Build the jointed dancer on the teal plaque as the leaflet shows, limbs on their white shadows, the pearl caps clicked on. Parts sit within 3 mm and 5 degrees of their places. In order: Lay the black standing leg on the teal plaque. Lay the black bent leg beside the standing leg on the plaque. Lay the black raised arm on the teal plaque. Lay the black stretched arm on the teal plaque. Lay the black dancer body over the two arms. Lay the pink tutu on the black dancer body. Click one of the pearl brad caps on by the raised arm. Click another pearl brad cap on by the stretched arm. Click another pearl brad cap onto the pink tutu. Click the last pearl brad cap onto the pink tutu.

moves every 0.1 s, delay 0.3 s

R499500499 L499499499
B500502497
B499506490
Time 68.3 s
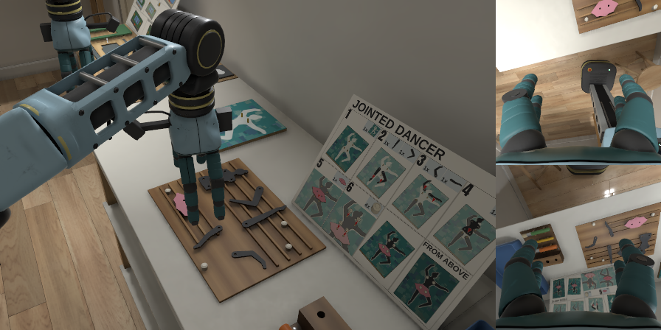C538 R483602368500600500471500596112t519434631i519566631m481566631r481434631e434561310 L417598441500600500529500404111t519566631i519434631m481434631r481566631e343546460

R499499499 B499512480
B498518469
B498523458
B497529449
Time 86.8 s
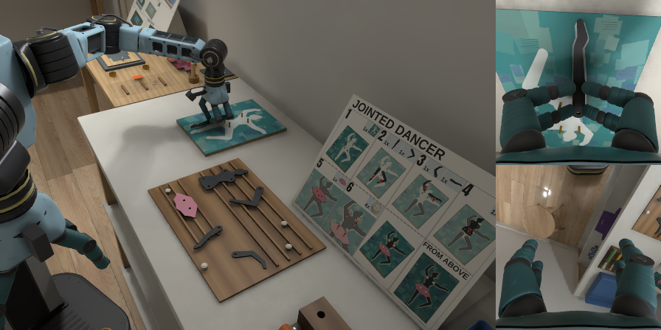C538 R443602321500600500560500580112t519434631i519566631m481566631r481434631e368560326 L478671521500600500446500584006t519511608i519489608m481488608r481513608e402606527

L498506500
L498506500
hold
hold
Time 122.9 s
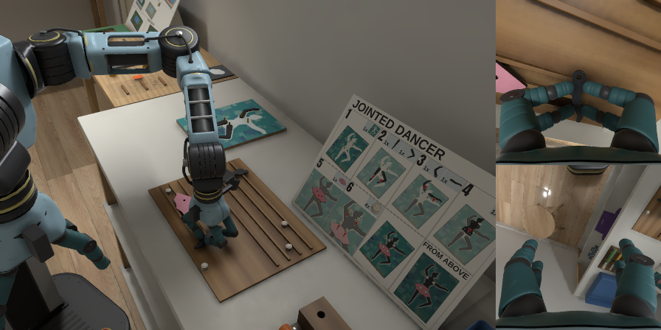C538 R443602321500600500560500580112t519434631i519566631m481566631r481434631e368560326 L482676407500600500576500435009t519513610i519488609m481488609r481511609e461595476

hold
Lt500498499i500503498m500502498
hold
hold
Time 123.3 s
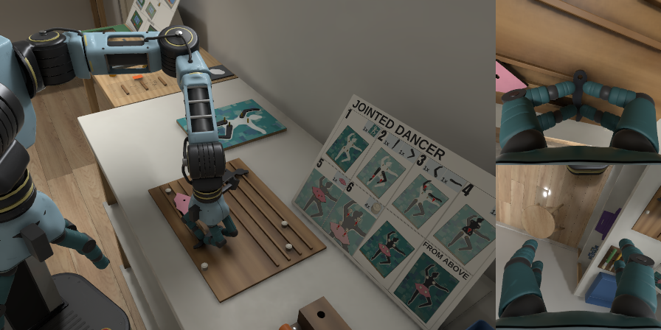C538 R443602321500600500560500580112t519434631i519566631m481566631r481434631e368560326 L482675407500600500576500435006t519512608i519489608m481490608r481510609e461595476

L499496500t500499500
L499490501
L499481502500499500500
L499472505500498500500t500498499i500503498m500503498r500497498
L501467513500494500500i500504498m500504498r500496498
L504466524500489500500t500497498m500505497r500496497
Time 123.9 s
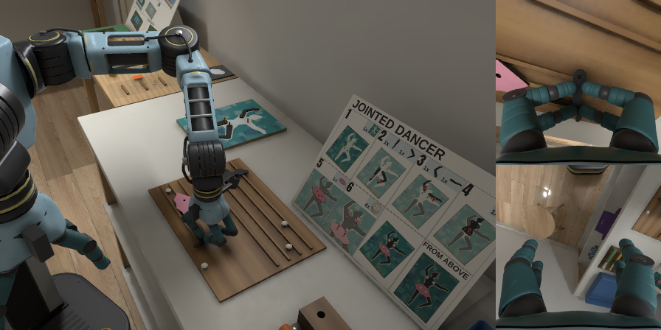C538 R443602321500600500560500580112t519434631i519566631m481566631r481434631e368560326 L482674407500600500576500435005t519512609i519490608m481490608r481509608e461595476

L509470541500483500500i500505497r500495497
L513476557500477500500m500506496r500495496
L516485572500473501500
L517492582500471501500
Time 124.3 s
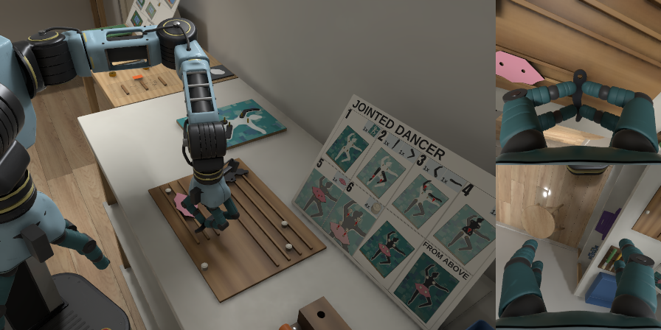C538 R443602321500600500560500580112t519434631i519566631m481566631r481434631e368560326 L483665411500600500580500441005t519512609i519490608m481491608r481509608e460592481

L518497588501470501500
L519498590501469500500
L519499591501469500500
L519500591501468500500
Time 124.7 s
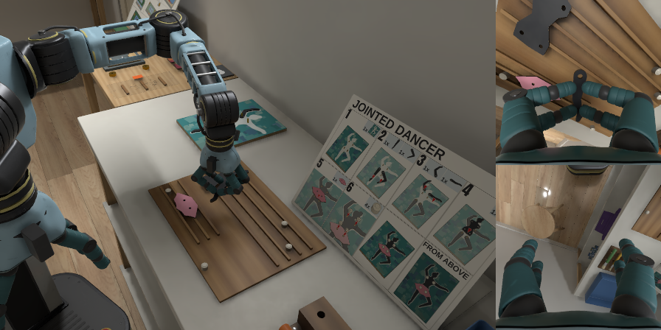C538 R443602321500600500560500580112t519434631i519566631m481566631r481434631e368560326 L488660432500600499593500464005t519512609i519490608m481491608r481509608e453592497

L519500591501469500500e465509530
L519500592501469500500e468509524
L519500592501469500500e472510519
L519500592501469500500
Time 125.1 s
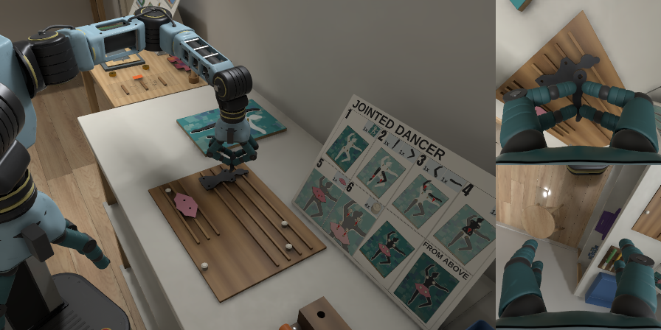C538 R443602321500600500560500580112t519434631i519566631m481566631r481434631e368560326 L494660459500600499600500496005t519512609i519490608m481491608r481509608e440595511

L519501591501468500500
L518502590502469500500
L517503584502470500500
L515505575502472500500
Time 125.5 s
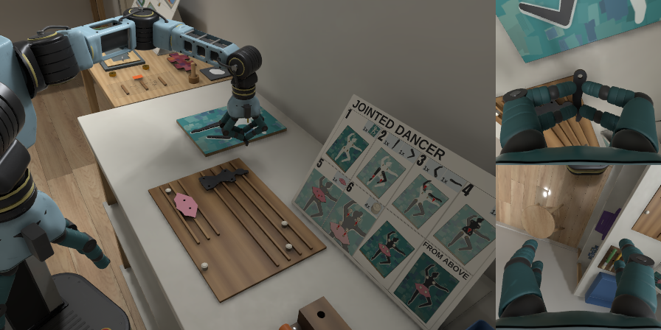C538 R443602321500600500560500580112t519434631i519566631m481566631r481434631e368560326 L500660487500600498596501528005t519512609i519490608m481491608r481509608e431598519

L512507560502476499500
L508509544502482499500
L505510528501488499500
L502511516
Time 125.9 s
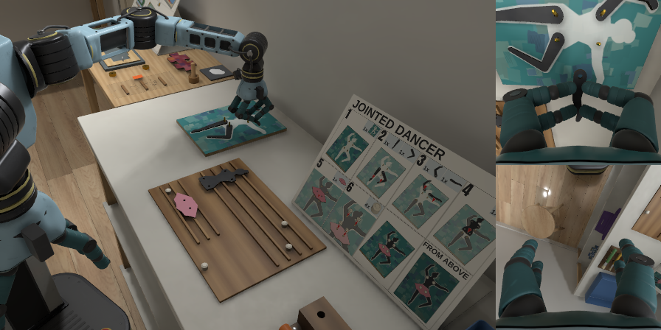C538 R443602321500600500560500580112t519434631i519566631m481566631r481434631e368560326 L505661512499600499583502556005t519512609i519490608m481491608r481509608e429598520

L500512507
L500512502
L499511501
L499509500
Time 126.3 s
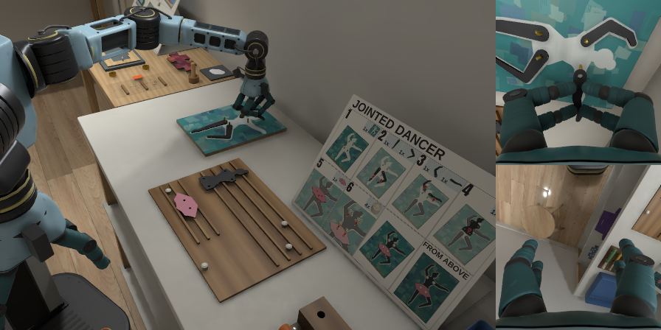C538 R443602321500600500560500580112t519434631i519566631m481566631r481434631e368560326 L507665521500600499575501567005t519512609i519490608m481491608r481509608e431597518

L498507500
hold
L498502500
hold
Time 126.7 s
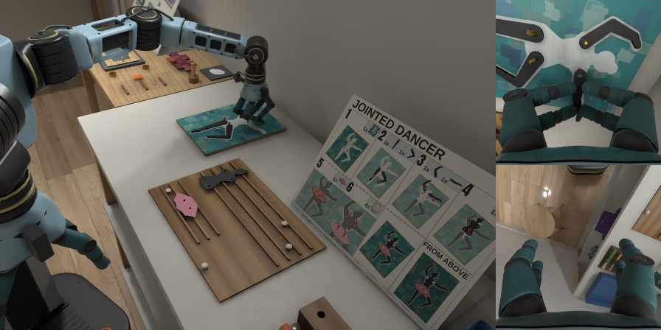C538 R443602321500600500560500580112t519434631i519566631m481566631r481434631e368560326 L507668521500600499574501567005t519512609i519490608m481491608r481509608e432597518

L499500500
hold
hold
hold
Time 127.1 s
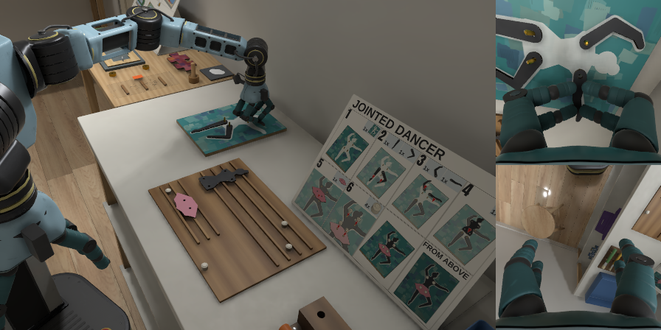C538 R443602321500600500560500580112t519434631i519566631m481566631r481434631e368560326 L507669521500600499574500567005t519512609i519490608m481491608r481509608e432597518

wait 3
L499498499
hold
hold
L498500499501499500500
L498503499502498500500
L498505499502497501500
L499506500
L499506500
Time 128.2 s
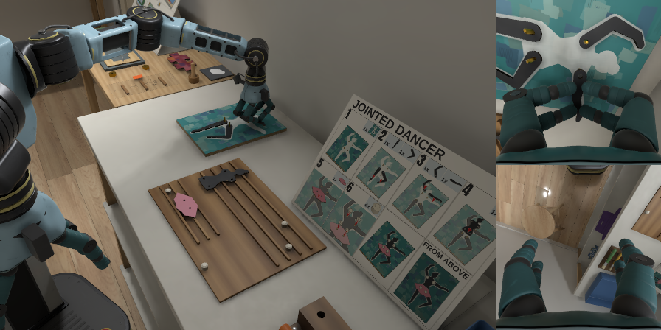C538 R443602321500600500560500580112t519434631i519566631m481566631r481434631e368560326 L507669521500600500574500567005t519512609i519490608m481491608r481509608e432597518

L499506500
L498507500
L498507500
L498507500
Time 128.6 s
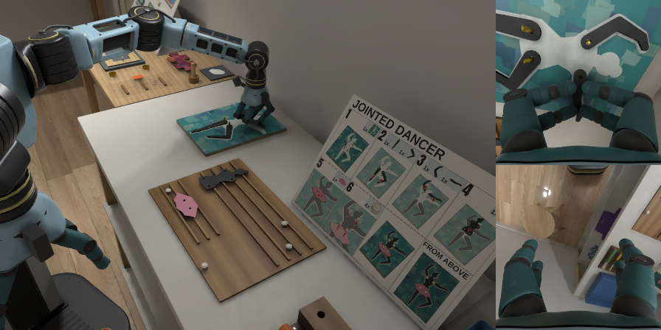C538 R443602321500600500560500580112t519434631i519566631m481566631r481434631e368560326 L507671521499600501572500569005t519512609i519490608m481491608r481509608e433597517

L498507500
L498506500
hold
hold
